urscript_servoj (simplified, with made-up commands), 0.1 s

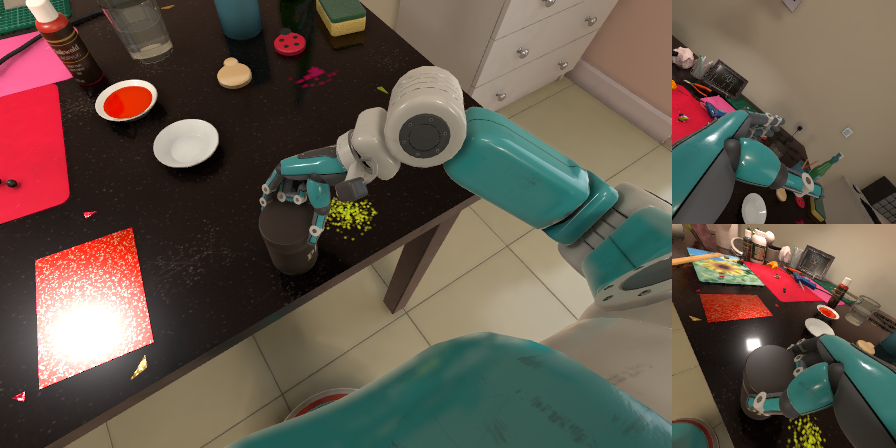R joints 18 48 -17 130 72 -66 26, 289 -79 76, -24 50 -83, 89 46 2, 35, tips 14 0 82, 9 60 83, 4 30 42, -7 28 37, -14 28 33. L joints 31 39 0 144 32 -59 123, 365 119 308, 53 -84 14, -85 -53 5, 63, tips 10 8 81, 14 -69 82, 3 -70 83, -8 -70 80, -19 -69 68. Torso joints 273. Camera 110 -32 385, 43 -24 -87, -49 -87 0
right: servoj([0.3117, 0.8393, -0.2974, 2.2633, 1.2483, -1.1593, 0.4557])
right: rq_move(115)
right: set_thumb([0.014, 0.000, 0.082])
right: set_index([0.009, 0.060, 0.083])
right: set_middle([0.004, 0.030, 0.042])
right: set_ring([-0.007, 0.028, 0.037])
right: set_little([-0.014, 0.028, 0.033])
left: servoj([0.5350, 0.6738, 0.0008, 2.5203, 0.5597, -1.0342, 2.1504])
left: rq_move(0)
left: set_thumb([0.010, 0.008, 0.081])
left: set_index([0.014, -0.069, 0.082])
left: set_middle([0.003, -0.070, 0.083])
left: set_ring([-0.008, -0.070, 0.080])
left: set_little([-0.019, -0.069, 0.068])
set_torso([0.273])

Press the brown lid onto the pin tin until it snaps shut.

right: servoj([0.3165, 0.8422, -0.3085, 2.2804, 1.2172, -1.1707, 0.4711])
right: rq_move(103)
right: set_thumb([0.015, -0.003, 0.082])
right: set_index([0.008, 0.063, 0.083])
right: set_middle([0.004, 0.029, 0.042])
left: servoj([0.5346, 0.6739, 0.0014, 2.5217, 0.5598, -1.0346, 2.1509])
